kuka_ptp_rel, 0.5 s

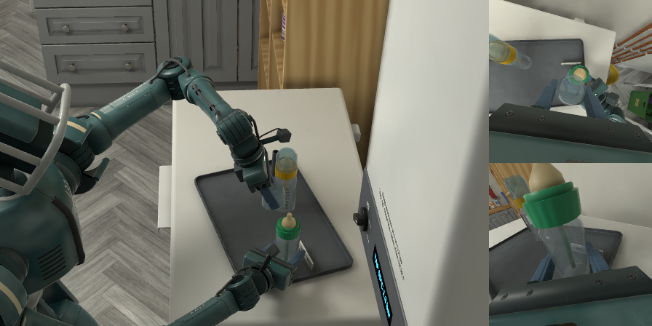R joints 51 -11 -61 52 -89 22 -55, 548 273 53, 32 92 -22, 94 -33 0, 55. L joints 108 57 -91 109 81 -91 -113, 503 275 216, 40 11 -91, 28 -96 0, 49. Torso joints 368. Base. Camera 731 -1030 1443, -17 74 -65, 97 23 1

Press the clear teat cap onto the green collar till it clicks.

R: PTP_REL {A1 -0.03, A2 -0.01, A3 0.13, A4 -0.10, A5 0.17, A6 0.08, A7 -0.26}
R: GRIP(48.9)
L: PTP_REL {A1 -1.11, A2 -3.43, A3 -0.09, A4 -4.59, A5 -0.83, A6 0.92, A7 -1.02}
L: GRIP(46.3)
